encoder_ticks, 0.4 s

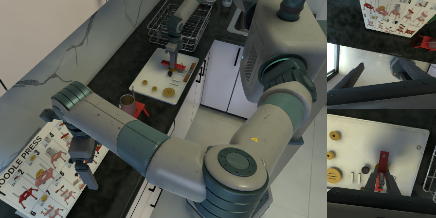R joints 64 74 -97 124 -115 68 -104, 403 -406 901, 0 0 -100, -35 -94 0, 28. L joints 125 55 -122 96 -71 86 -146, 599 411 1231, 0 0 -100, 0 -100 0, 128. Torso joints 850. Camera 397 749 1891, 3 -64 -77, -100 -6 0
2778,2892,944,3464,735,2827,864,28,3465,2676,664,3135,1235,3028,391,128,850

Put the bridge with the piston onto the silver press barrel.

2805,2902,964,3492,766,2863,871,22,3466,2677,664,3136,1234,3028,391,128,850
